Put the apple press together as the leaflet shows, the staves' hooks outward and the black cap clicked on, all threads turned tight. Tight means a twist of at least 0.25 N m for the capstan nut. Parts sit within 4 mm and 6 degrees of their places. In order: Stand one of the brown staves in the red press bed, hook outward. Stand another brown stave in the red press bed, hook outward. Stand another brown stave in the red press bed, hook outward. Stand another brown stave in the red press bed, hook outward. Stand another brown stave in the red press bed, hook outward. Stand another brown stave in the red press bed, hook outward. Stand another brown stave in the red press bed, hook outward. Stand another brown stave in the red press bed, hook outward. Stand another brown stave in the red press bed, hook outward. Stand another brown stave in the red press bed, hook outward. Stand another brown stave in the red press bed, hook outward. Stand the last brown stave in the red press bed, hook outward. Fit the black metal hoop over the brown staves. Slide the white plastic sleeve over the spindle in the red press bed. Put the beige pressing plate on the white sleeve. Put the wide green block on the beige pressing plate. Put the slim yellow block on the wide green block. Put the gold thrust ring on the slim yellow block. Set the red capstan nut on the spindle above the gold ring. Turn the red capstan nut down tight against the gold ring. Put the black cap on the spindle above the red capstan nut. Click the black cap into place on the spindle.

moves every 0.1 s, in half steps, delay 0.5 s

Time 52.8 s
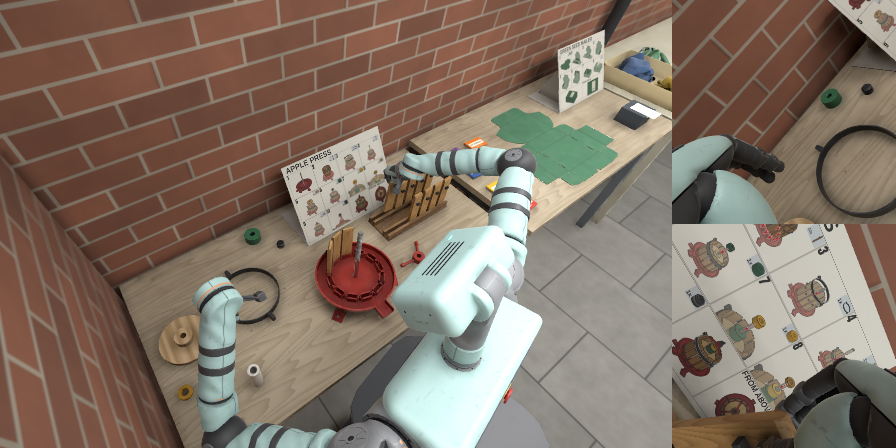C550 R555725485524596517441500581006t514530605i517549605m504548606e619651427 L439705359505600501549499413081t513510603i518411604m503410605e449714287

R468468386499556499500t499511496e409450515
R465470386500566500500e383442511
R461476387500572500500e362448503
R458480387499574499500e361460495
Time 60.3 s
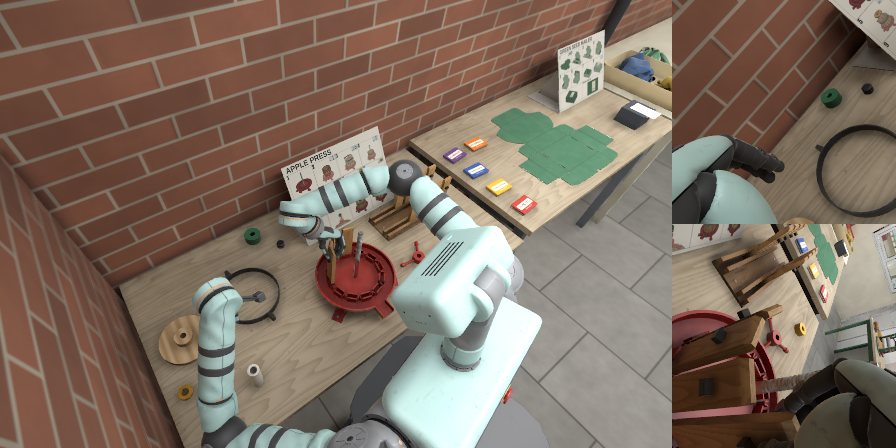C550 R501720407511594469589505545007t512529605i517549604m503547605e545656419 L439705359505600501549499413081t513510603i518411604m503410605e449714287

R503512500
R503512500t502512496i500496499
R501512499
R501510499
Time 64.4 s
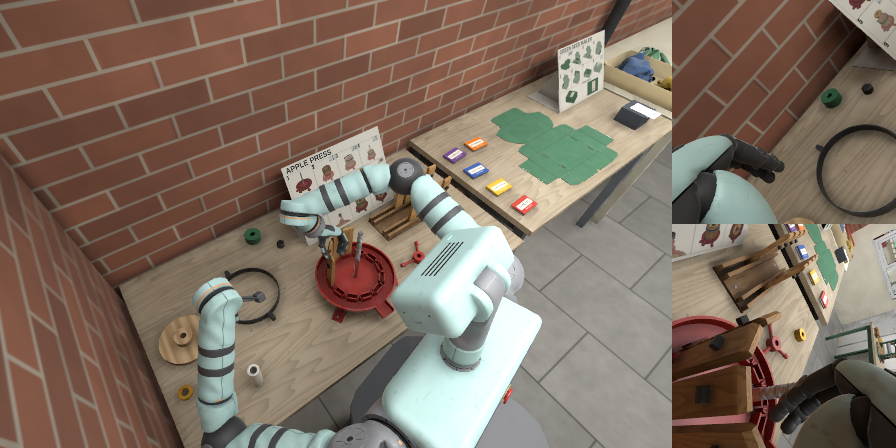C550 R504717410513595470586504551026t512520605i518558605m504558605e548651419 L439705359505600501549499413081t513510603i518411604m503410605e449714287

R580506589503438500500
R583508587503442500500
R586510584503446500500
R589512581503452500500
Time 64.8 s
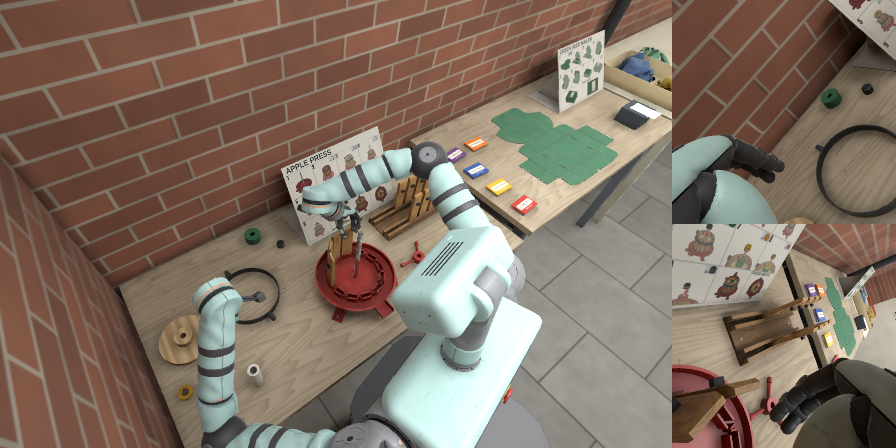C550 R518715429524595479557504582026t512520605i518558605m504558605e565643425 L439705359505600501549499413081t513510603i518411604m503410605e449714287

R589512578504456502500
R592514576504456502500
R595518573501454501500
R598524568501450501500
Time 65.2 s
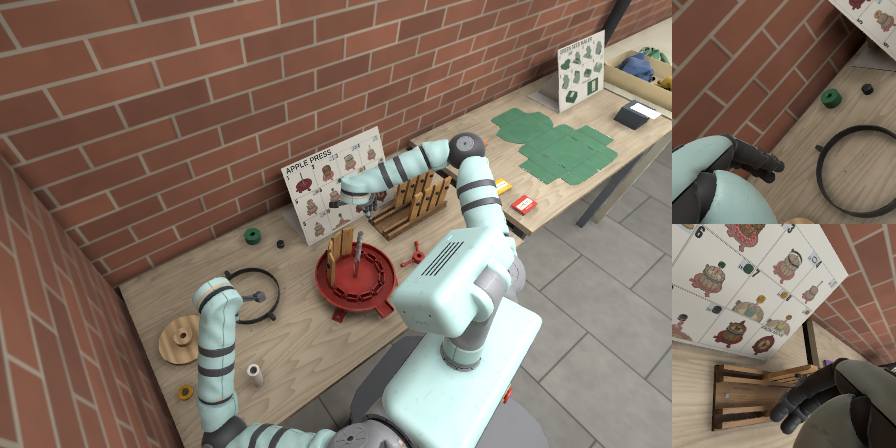C550 R536716449530595493514503599026t512520605i518558605m504558605e591643430 L439705359505600501549499413081t513510603i518411604m503410605e449714287

R592524560501450501500
R582522553501456501500
R562522539501466501500
R536522522501480501500
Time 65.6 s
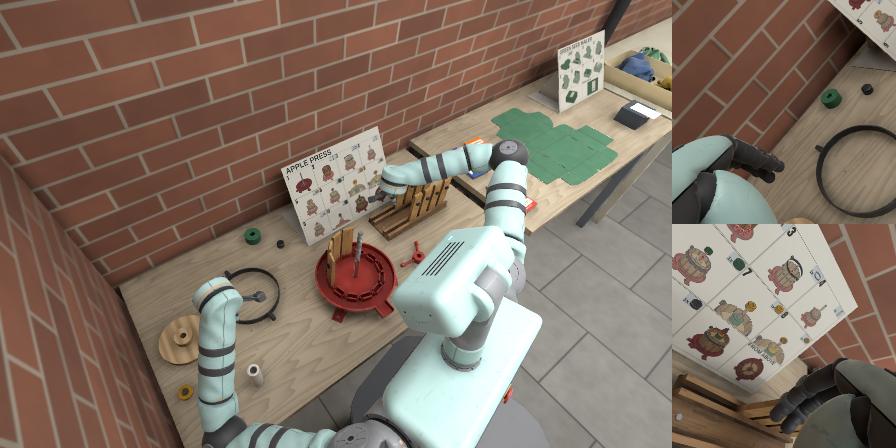C550 R556719467530595505479501598026t512520605i518558605m504558605e619649426 L439705359505600501548499413081t513510603i518411604m503410605e449714287

R515516508503490500500
R506508500
hold
hold
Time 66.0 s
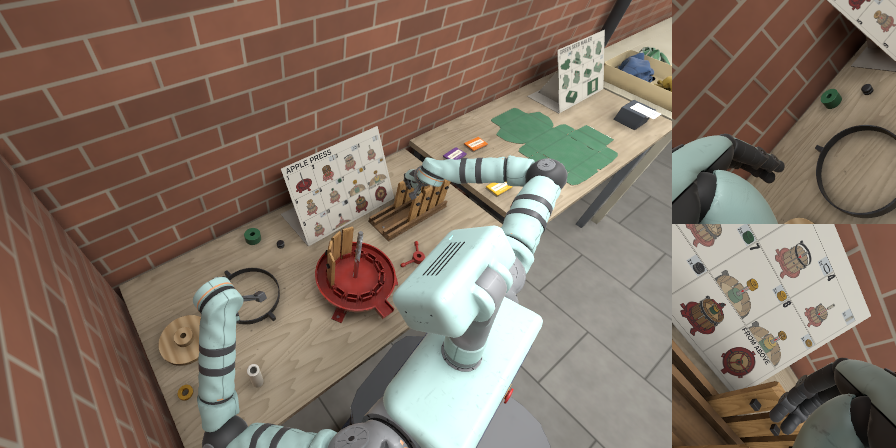C550 R575724481525596515447501585026t512520605i518558605m504558605e636655418 L439705359505600501549499413081t513510603i518411604m503410605e449714287

R499500499
hold
R499510499
R497528497499502501500
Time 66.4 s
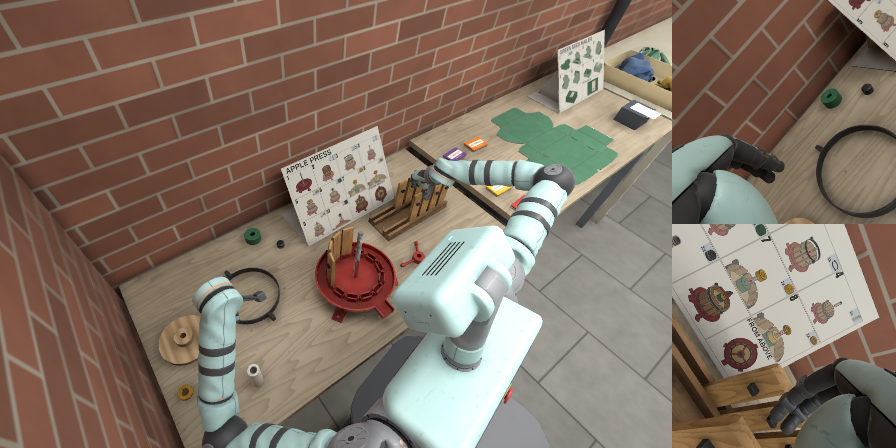C550 R578727483524595518441500581026t512520605i518558605m504558605e637655417 L439705360505600501549499413081t513510603i518411604m503410605e449714287

R496542496t501502499i500501500
R497548497t501506499i500498500m500499500
R500538497t500502500i500500501
R500518497t500503500i500496500m500495500
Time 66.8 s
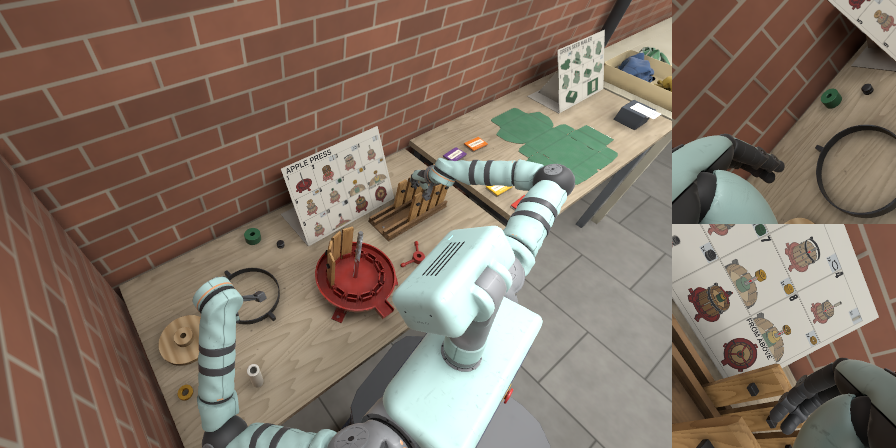C550 R578727483524595518441500581026t512520605i518558605m504558605e636655417 L439705359505600501549499413081t513510603i518411604m503410605e449714287

Rt500503500i500495500
Ri500494500m500495500
Rt500503500i500495500m500495500
Rt500503500i500495500m500495500
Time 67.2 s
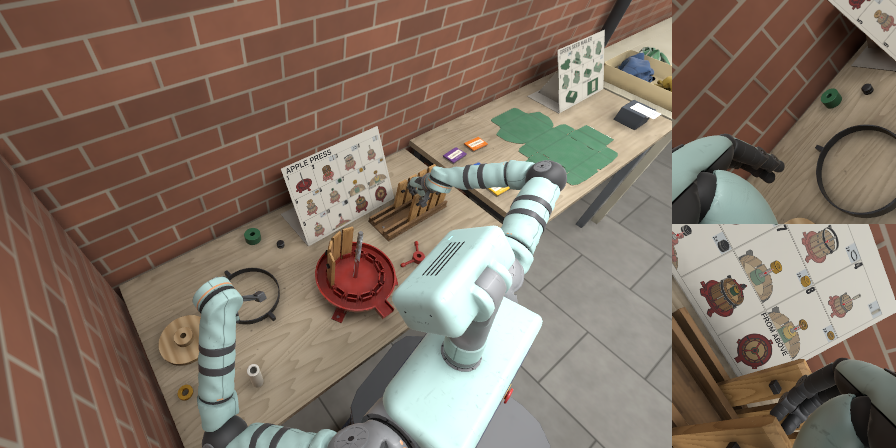C550 R577736483524596517442500581021t513524604i518558605m504558605e632655421 L439705360505600501549499413081t513510603i518411604m503410605e449714287

Rt500503500i500494500m500495500
Rt500503500i500495500m500495500
Rt499500500i500499500m499500500
Rt500505498i500497498m500500499
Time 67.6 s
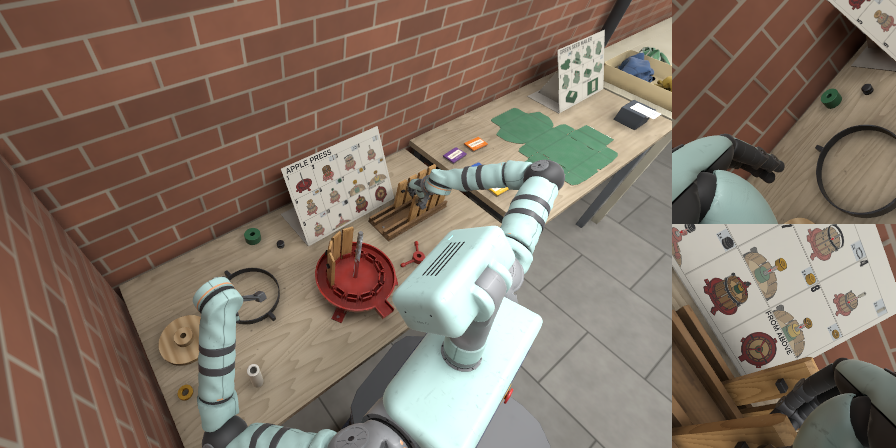C550 R577737483524596517442500581013t513526604i518552605m504552605e632655421 L439705359505600501549499413081t513510603i518411604m503410605e449714287

R501502499t501510497i500495498m500499499
Rt501511496i499494497m500497498
R501490499t501510497
R500466497i499493497m500496498
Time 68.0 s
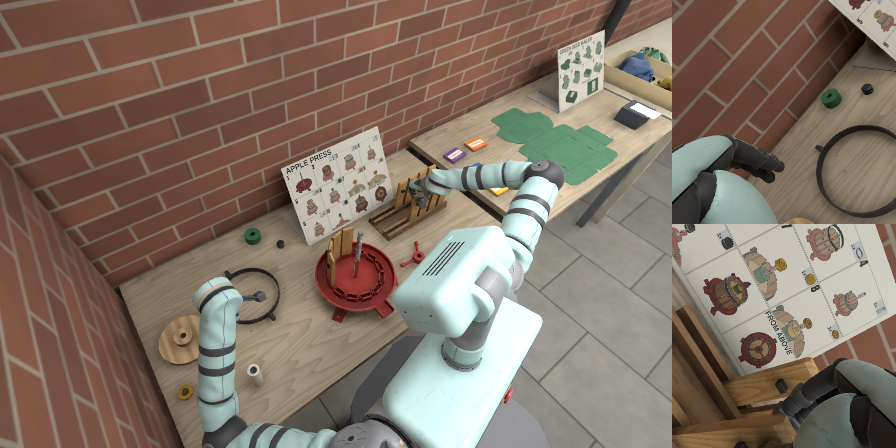C550 R577737483524596517442500581009t513527605i518548606m504548606e632655421 L439705359505600501549499413081t513510603i518411604m503410605e449714287

R496450493i500493498
R490450482500504500500
R475452463500508500500
R456452440500514500500
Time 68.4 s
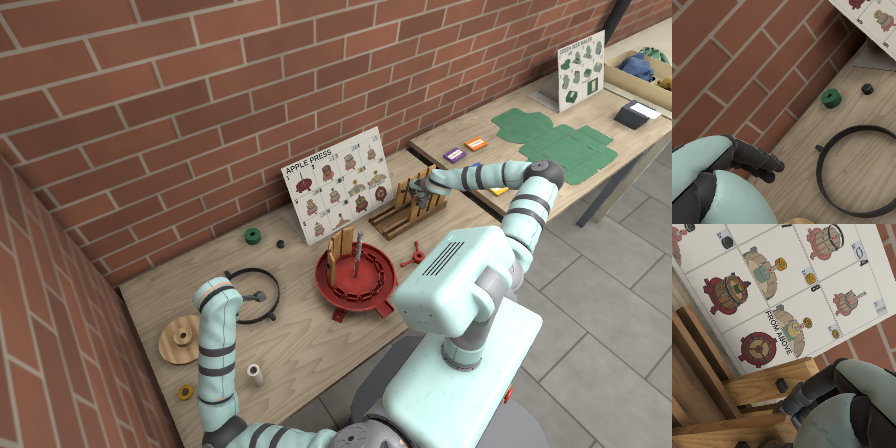C550 R577736483524596517442500581007t513529604i517548605m503548605e632655420 L439705360505600501549499413081t513510603i518411604m503410605e449714287

R445452423500518500500
R439454415500520500500
R438456410500522500500
R438458407500524500500
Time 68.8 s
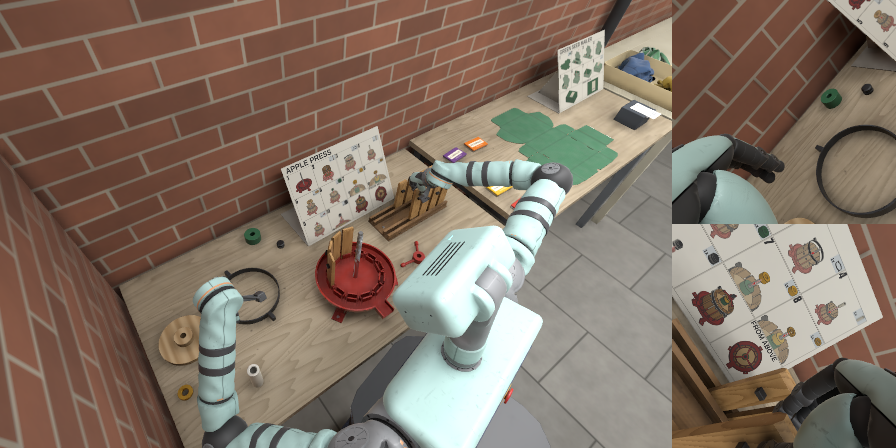C550 R574725479524596516444500583007t513529604i518548605m503548605e636655418 L439705359505600501549499413081t513510603i518411604m503410605e449714287

R440460406500526500500
R441462405499528499500
R443462403499532499500
R444464402499534499500
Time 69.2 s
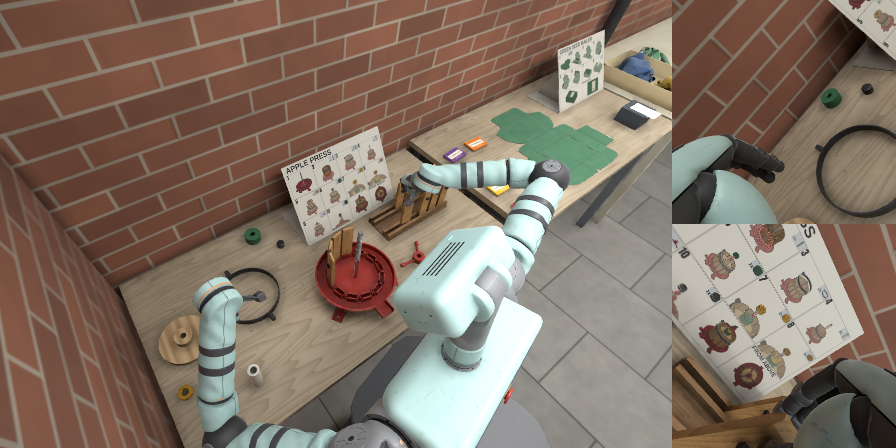C550 R562715461526596513457500590007t513529604i518548605m503548605e631653420 L439705359505600501549499413081t513510603i518411604m503410605e449714287

R443468401499534499500
R443474401500536500500
R443482398500542500500e368460487
R443490398499546499500e364466474
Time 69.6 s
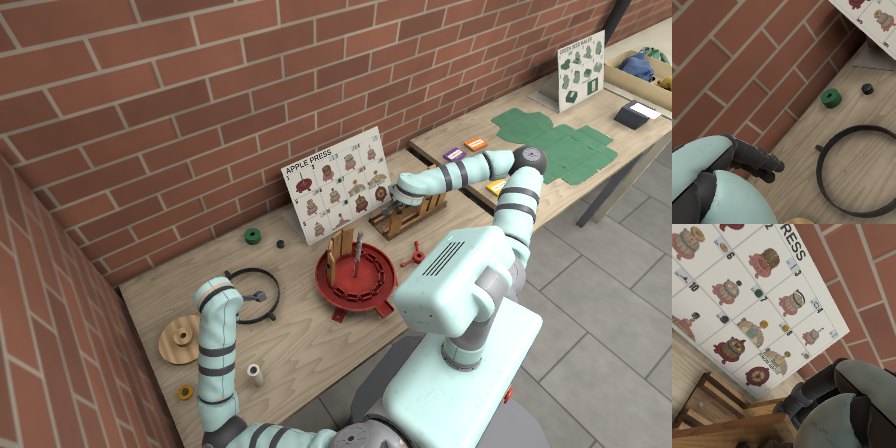C550 R549706441528596507477499597007t513529604i518548605m503548605e614646427 L439705360505600501549499413081t513510603i518411604m503410605e449714287

R439502402499548499500e368484470
R431520411500550500500e370506466
R423538429499552501500
R419554457499548501500
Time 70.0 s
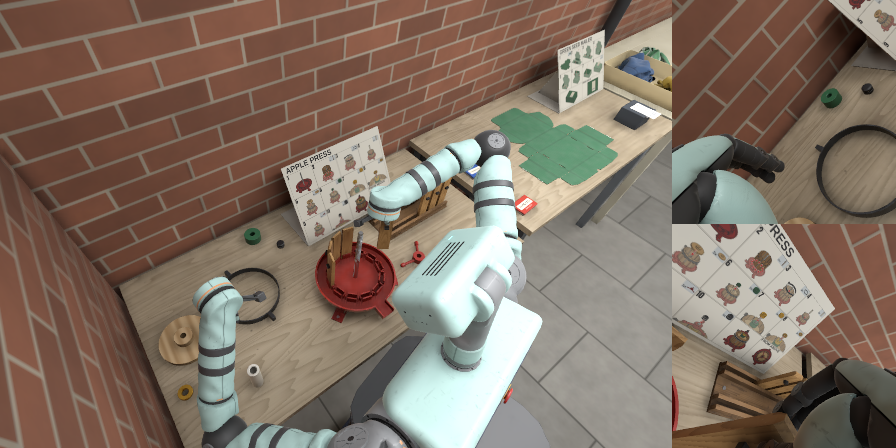C550 R537700419529596499505499600007t513529604i518548605m503548605e587637427 L439705359505600501549499413081t513510603i518411604m503410605e449714287

R426560480499540501500
R441556491499530501500
R461550495499520501500
R482544498501510501500
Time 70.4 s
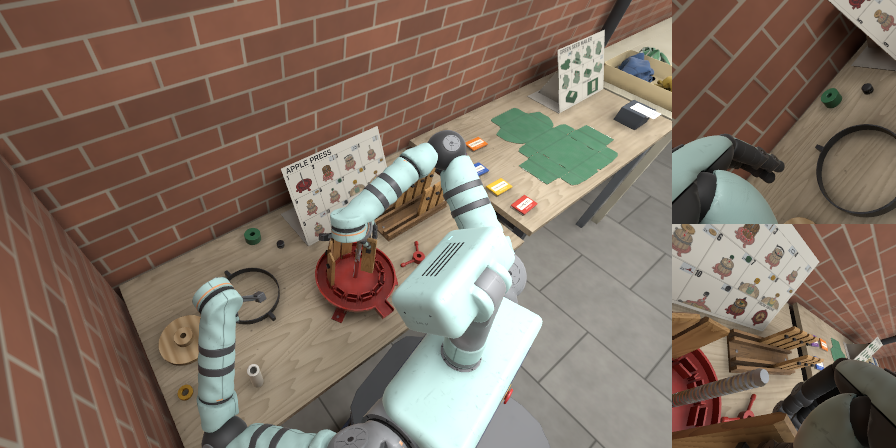C550 R522703400528595489541499591007t513529604i518548605m503548605e559638420 L439705359505600501549499413081t513510603i518411604m503410605e449714287

R494532500
hold
hold
hold
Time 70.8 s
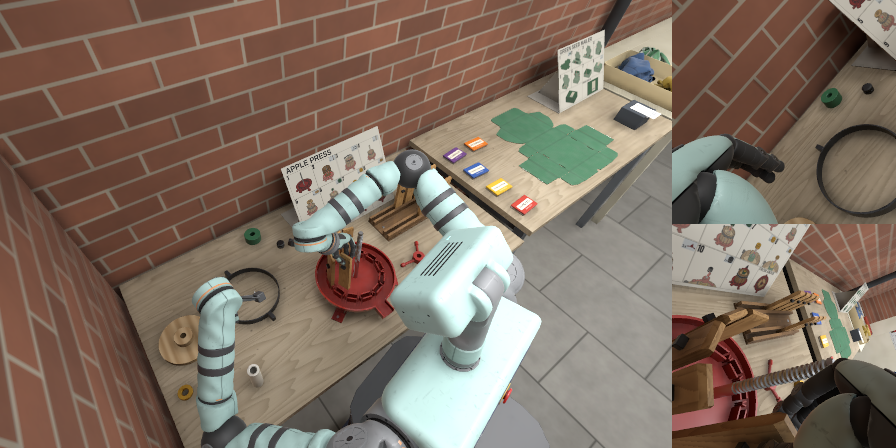C550 R509715397525595481561499579007t513529604i518548605m503548605e546649417 L439705359505600501549499413081t513510603i518411604m503410605e449714287

R501504499501500501500
R500508500504500504500
R499510501505498503500
R501512501
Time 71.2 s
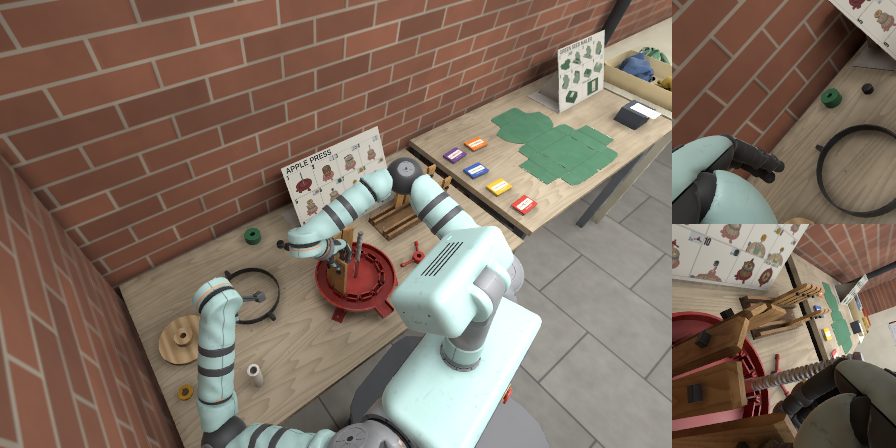C550 R508718397524595482562499578007t513529604i518548605m503548605e544652417 L439705359505600501549499413081t513510603i518411604m503410605e449714287

R503512500
R501512499
R501510499
R501510499
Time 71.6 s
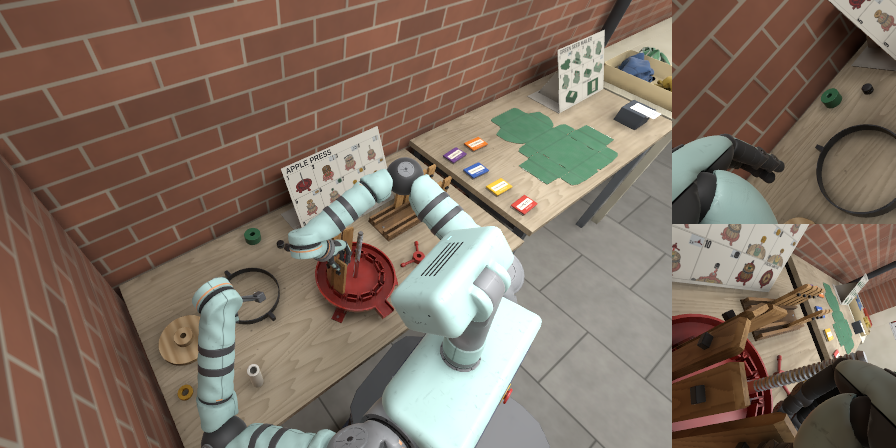C550 R507720398523596484562498579007t513529604i518548605m503548605e544653417 L439705359505600501549499413081t513510603i518411604m503410605e449714287

R501512499
R503512500
R503512500
R501512499
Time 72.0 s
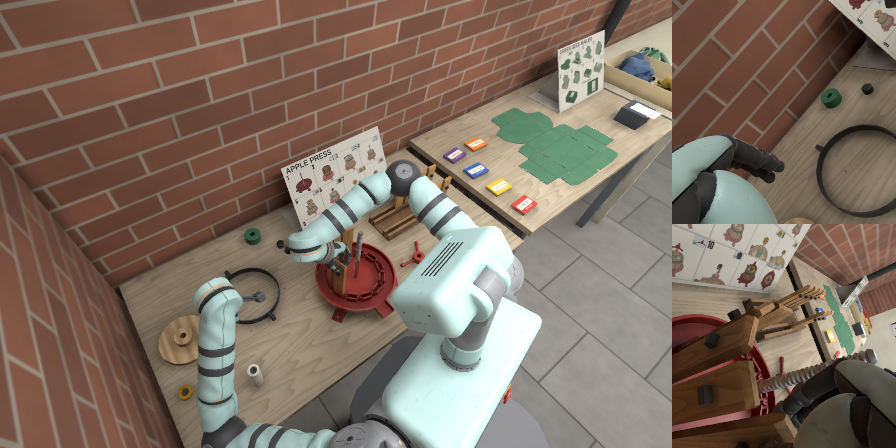C550 R507722398523596485562498579007t513529604i518548605m503548605e543655417 L439705359505600501549499413081t513510603i518411604m503410605e449714287

R501512499
R501512499
R501510499
hold
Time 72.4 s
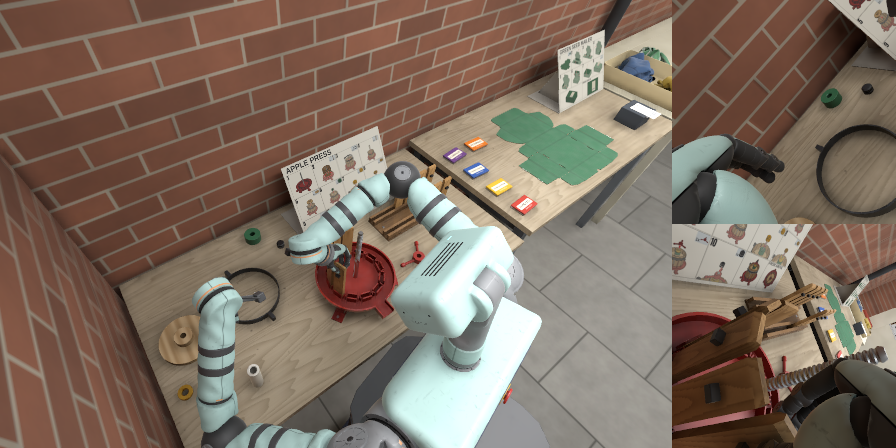C550 R507724398523596485562498579007t513529604i518548605m503548605e543656417 L439705359505600501549499413081t513510603i518411604m503410605e449714287

hold
R503504500t500505499i499496499m500498500
Rt500501500i500499500m500499500
Rt500499500i500501500m500501500
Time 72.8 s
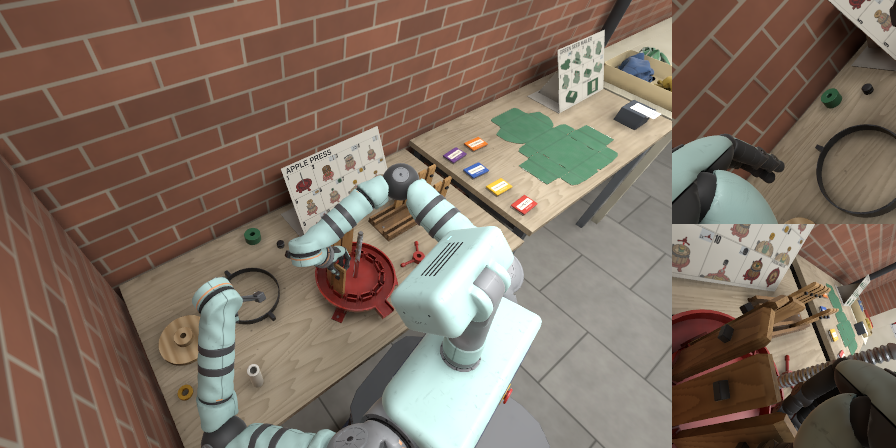C550 R507727398523596485562498579007t513529604i518548605m503548605e542658417 L439705359505600501549499413081t513510603i518411604m503410605e449714287

Rt500499500i500502500m500502500
Rt500498500i500502500m500503500
Rt501498500i500503500m500503500
Rt501494500i500508500m500507500
Rt500495500m500507500
hold
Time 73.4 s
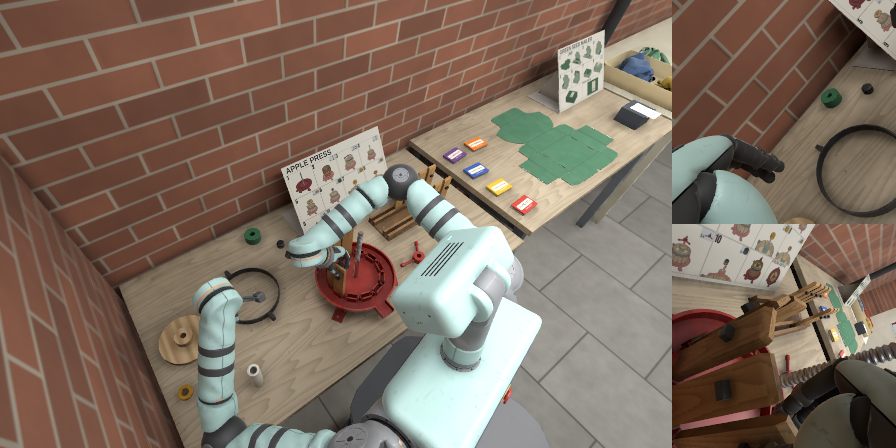C550 R507727398523596485562498579010t512527604i518549606m503549605e543658418 L439705359505600501549499413081t513510603i518411604m503410605e449714287

hold
hold
hold
hold
